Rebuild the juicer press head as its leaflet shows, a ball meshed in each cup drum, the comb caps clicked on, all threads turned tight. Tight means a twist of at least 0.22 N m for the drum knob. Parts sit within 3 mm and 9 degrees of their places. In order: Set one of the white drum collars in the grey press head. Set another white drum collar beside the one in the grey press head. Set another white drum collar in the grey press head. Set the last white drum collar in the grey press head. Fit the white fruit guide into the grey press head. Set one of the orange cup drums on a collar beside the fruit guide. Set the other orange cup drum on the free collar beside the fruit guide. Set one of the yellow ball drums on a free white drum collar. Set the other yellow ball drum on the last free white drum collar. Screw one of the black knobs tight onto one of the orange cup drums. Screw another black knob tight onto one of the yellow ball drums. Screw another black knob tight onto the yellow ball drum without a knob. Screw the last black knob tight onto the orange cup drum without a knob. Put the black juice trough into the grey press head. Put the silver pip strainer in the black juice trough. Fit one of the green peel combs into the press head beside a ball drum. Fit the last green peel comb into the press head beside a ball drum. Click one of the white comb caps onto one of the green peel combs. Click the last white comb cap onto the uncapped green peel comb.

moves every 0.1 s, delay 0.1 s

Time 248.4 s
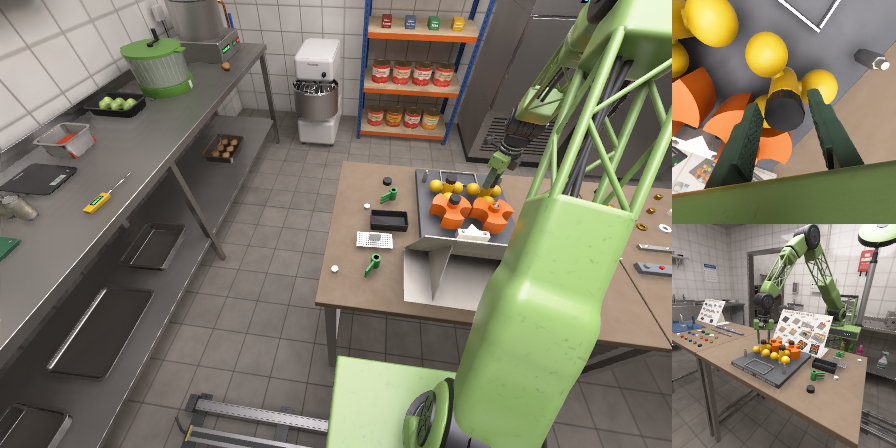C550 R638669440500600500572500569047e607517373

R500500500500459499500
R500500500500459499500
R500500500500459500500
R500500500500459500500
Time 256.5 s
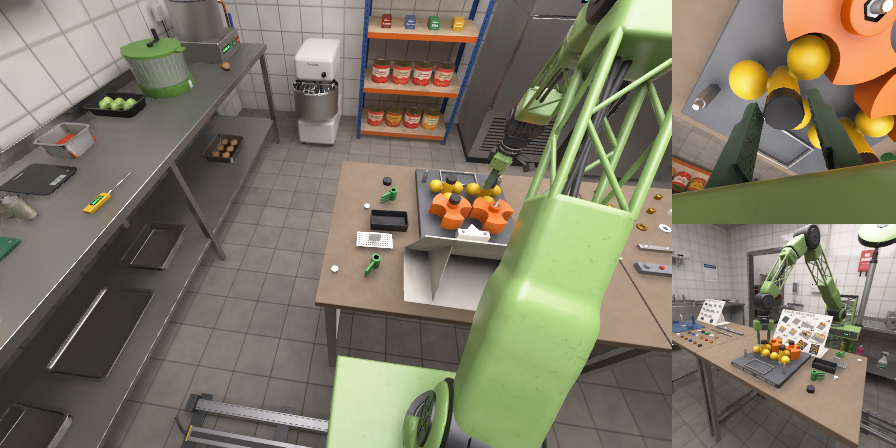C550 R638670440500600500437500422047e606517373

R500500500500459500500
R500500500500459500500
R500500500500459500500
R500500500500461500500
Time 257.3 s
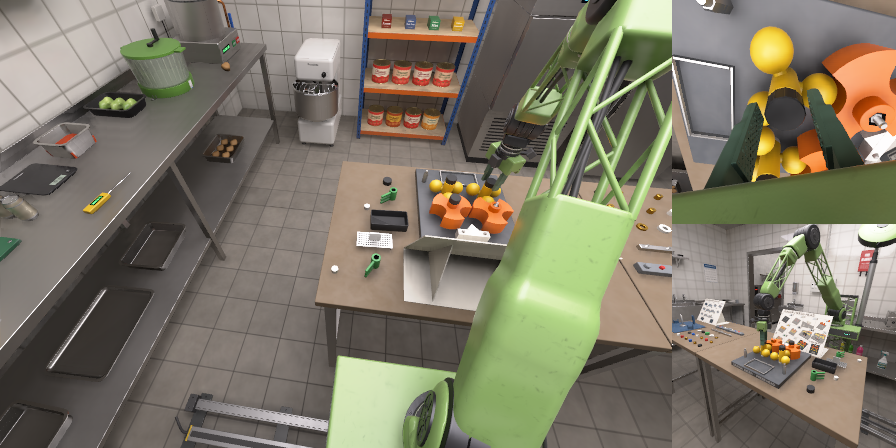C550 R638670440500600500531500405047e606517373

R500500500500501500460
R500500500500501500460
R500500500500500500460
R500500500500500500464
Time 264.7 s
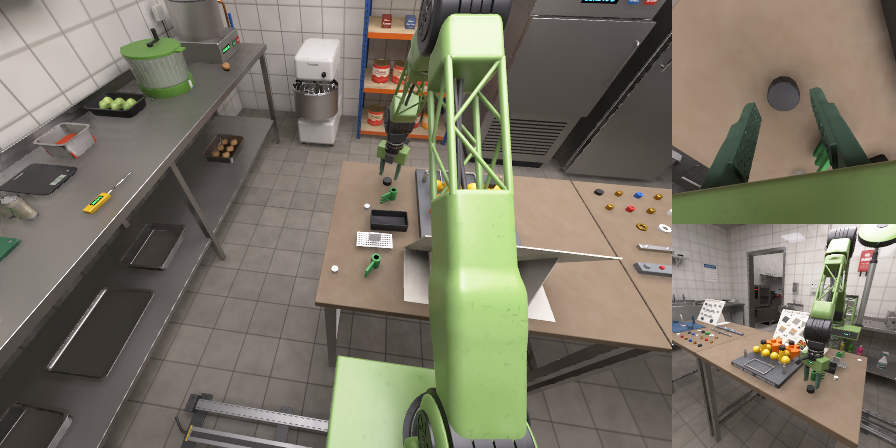C550 R554689473500600500588500453052e554535400

R500520500
R500513500
R500505500
hold
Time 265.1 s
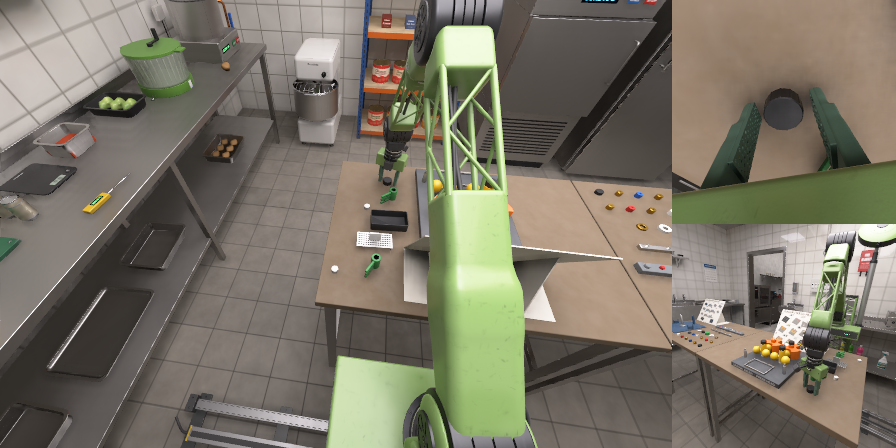C550 R554696473500600500588500453052e554540403

hold
hold
R500500500
hold
R500501500
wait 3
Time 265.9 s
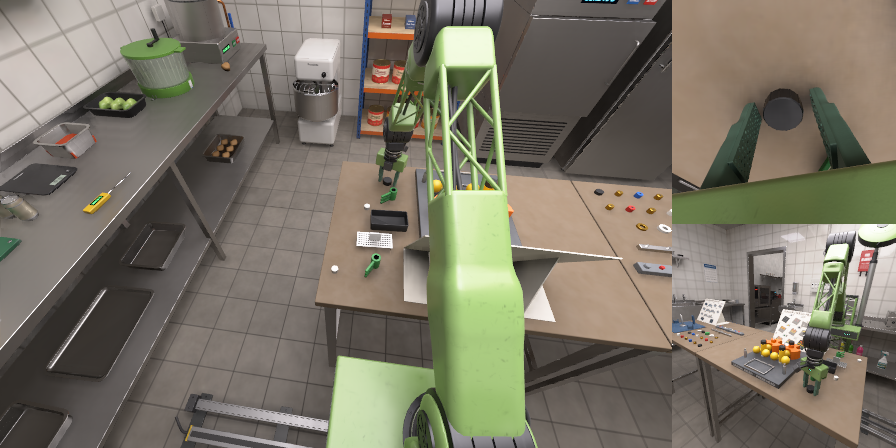C550 R554696473500600500588500453052e554540404

R500500500500500500460
R500500500500500500460
R500500500500500500460
R500500500500500500460
hold
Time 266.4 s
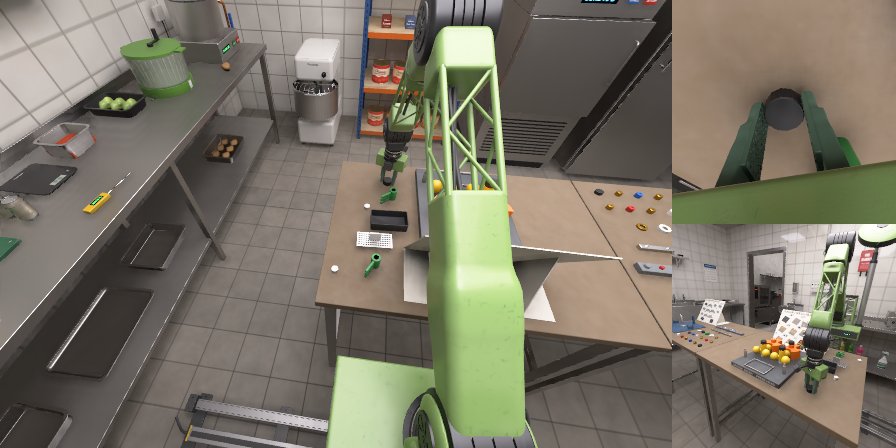C550 R554696473500600500588500453035e554540404

hold
R500495500
R500487500
R502475498500497500500
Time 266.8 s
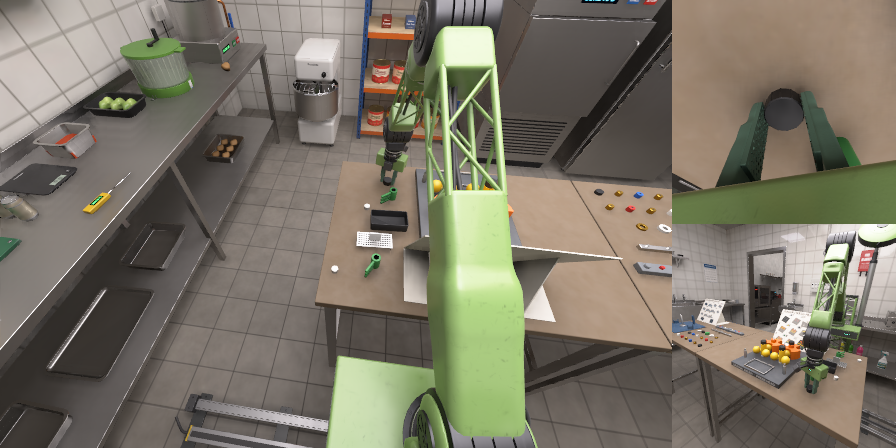C550 R554696473500600500588500453035e554540403

R507463495500493500500
R515457489499485500500
R524457483499475500500
R531464478500469500500
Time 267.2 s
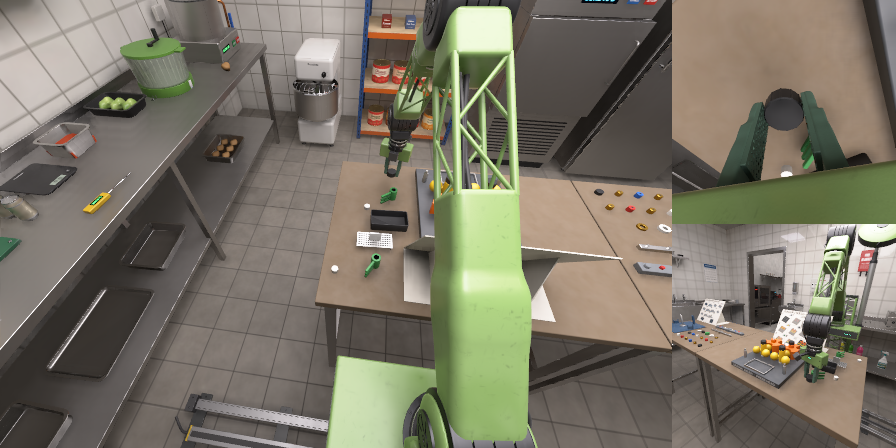C550 R557684471500600500591500460035e556530396

R534471475500466500500
R534478475500464499500
R534482476500464499500
R534485475499464499500
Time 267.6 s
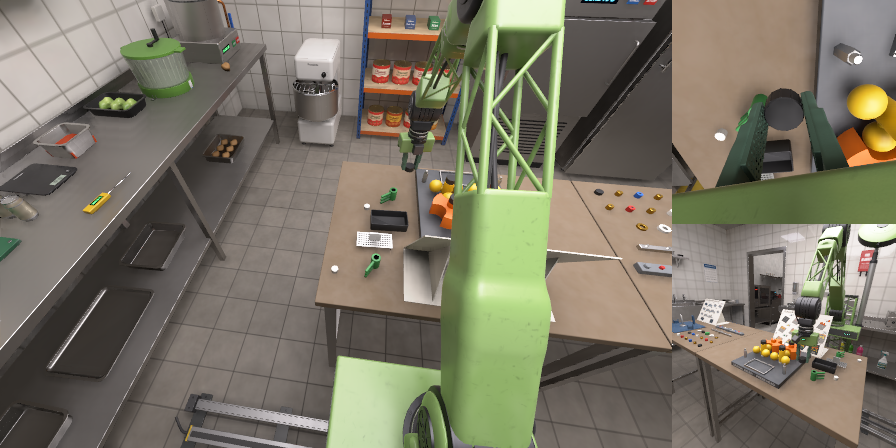C550 R571669461500600500599500512035e565518385

R534487475499464500500
R535489476500464500500
R535491475500465500500
R534493475500465500500
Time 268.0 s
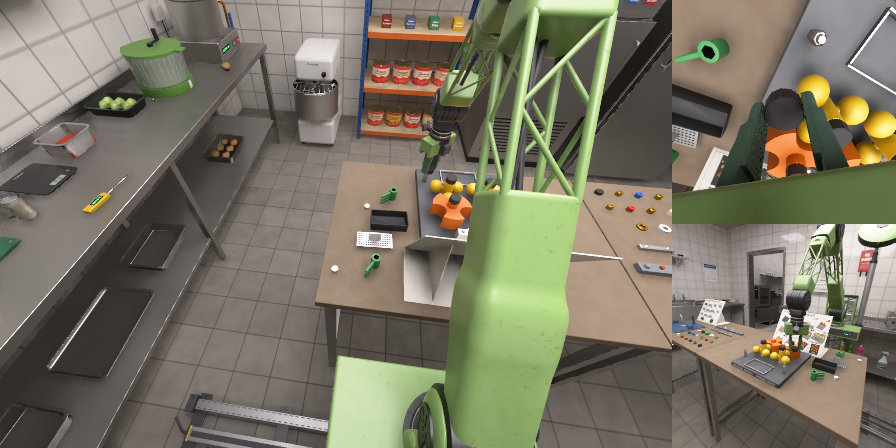C550 R586663450500600501579500561035e573511377

R534494475499464499500
R534495475499464499500
R533496476500465500500
R533497476500465500500
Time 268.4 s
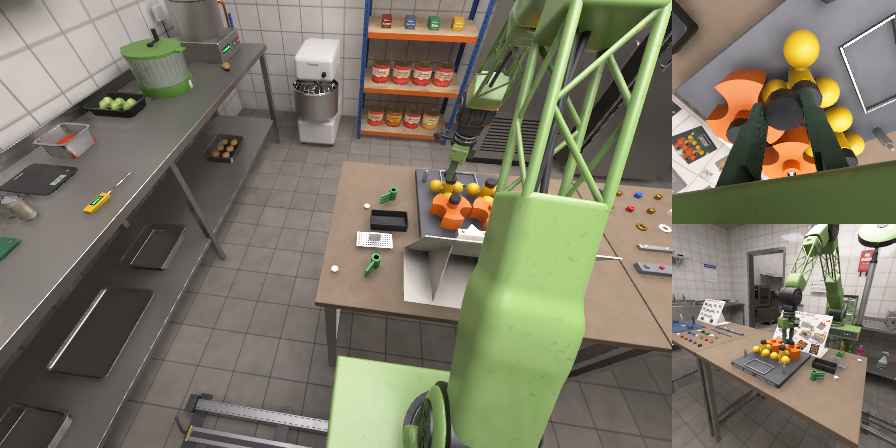C550 R601660439500600500538500593035e582506370

R533498476500465500500
R532500477500466500500
R533501476500466500500
R533501476500466499500
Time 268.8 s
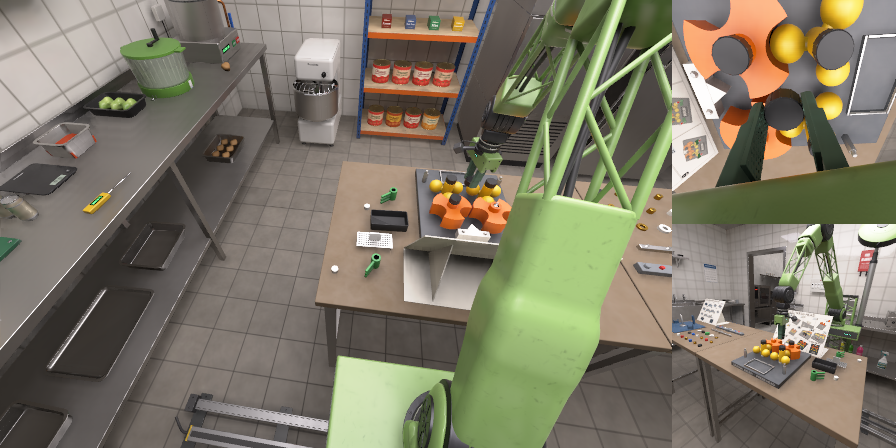C550 R615660429500600501488499599035e591503364

R532503477500467499500
R530505478500468500500
R526507481500472500500
R519508487500480499500
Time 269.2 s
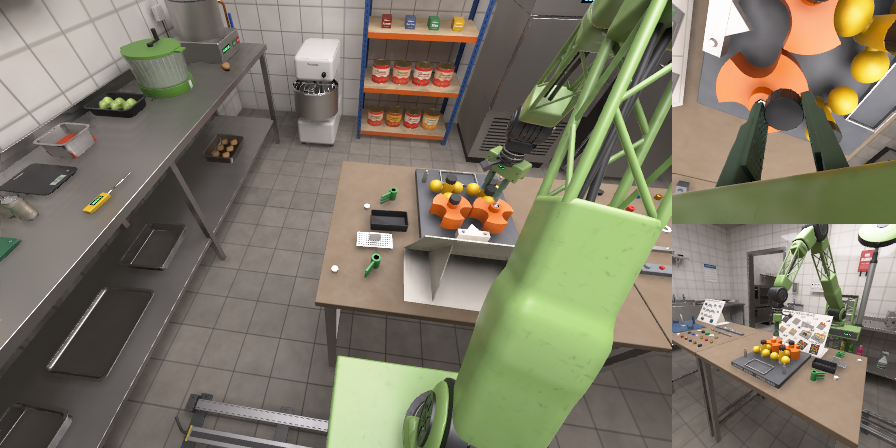C550 R628661419500600501442499582035e600503359

R510507493499489499500
R504504497
R501501499500499500500
hold
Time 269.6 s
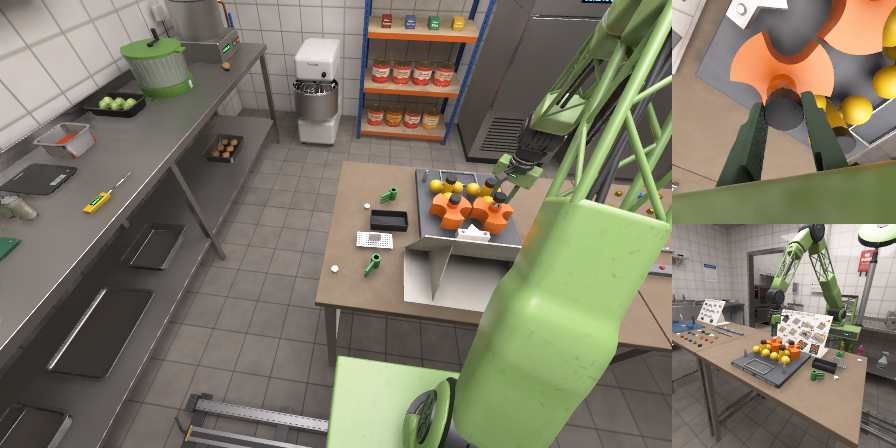C550 R634664415500600500427500569035e604504359

hold
R500502500500498500500
R501505500500496500500
R501508500500496500500
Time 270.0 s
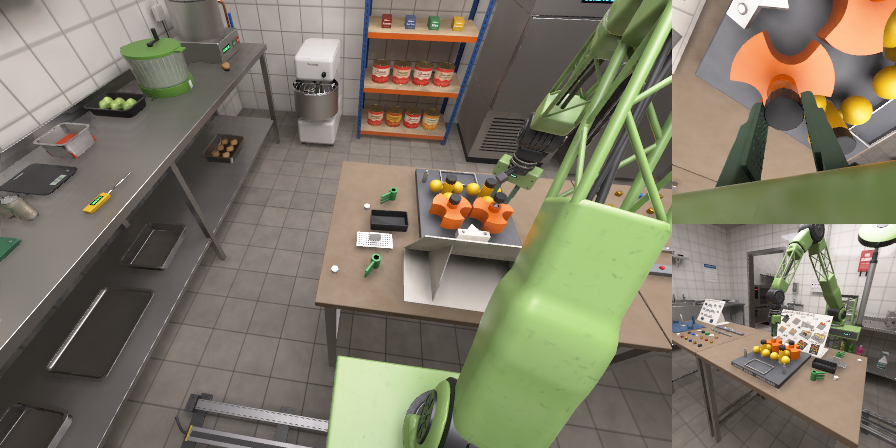C550 R634664415500600500426500568035e605504359

R500509499500497500500
R500509499
R500508500
R500505501
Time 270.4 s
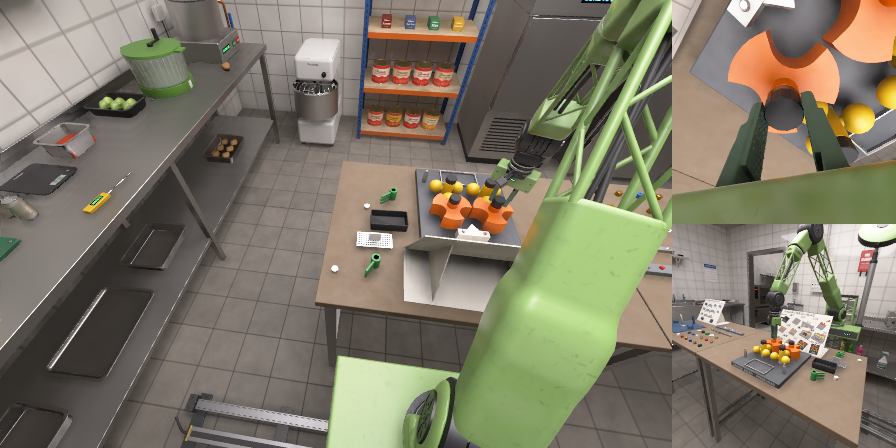C550 R634667415500600500423500564035e606506361

hold
hold
R500501501500517500500
R500501501500534500500
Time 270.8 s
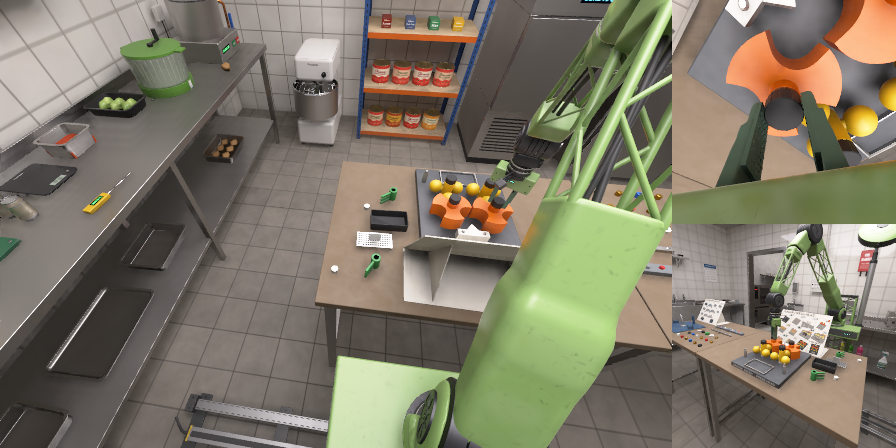C550 R634669415500600500423500564035e606507361

R500501501500542500500
R499501501500542500500
R499501501500542500500
R499501501500542500500
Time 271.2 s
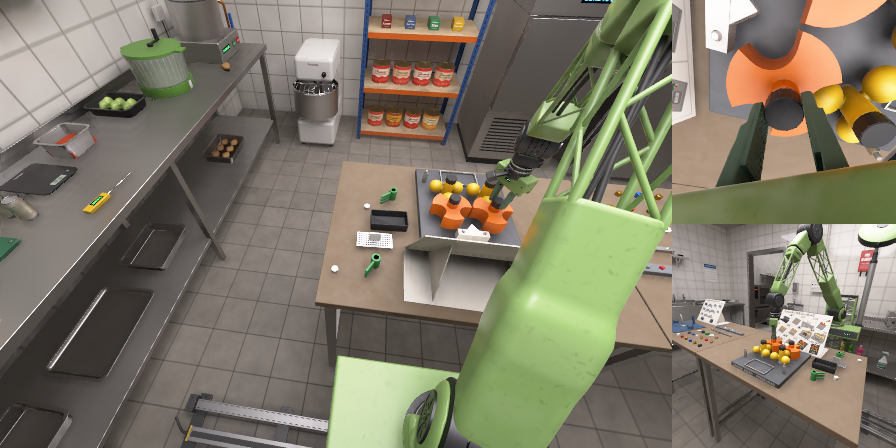C550 R634669415500600500468500595035e606507361

R500501501500543500500
R500501501500543500500
R500501501500542500500
R499501501500542500500
